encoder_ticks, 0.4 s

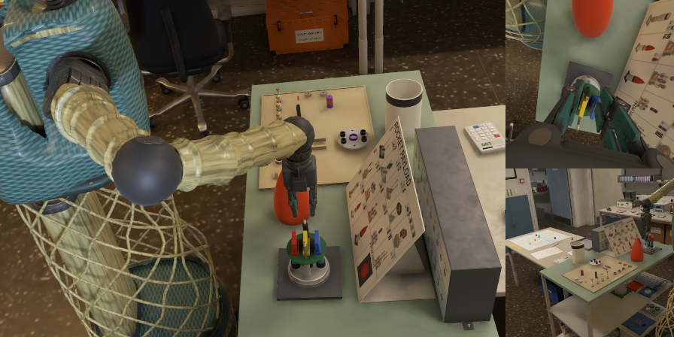R joints 133 65 25 126 -90 -61 -27, 558 -385 214, 0 0 -100, 98 -20 0, 30. Torso joints 796. Base. Camera 419 -1478 1349, 2 74 -67, 98 -14 -13
3561,2783,2337,3477,1028,1359,1736,30,796,0,0,2048

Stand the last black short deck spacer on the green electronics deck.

3545,2689,2400,3495,1083,1367,1814,30,796,0,0,2048
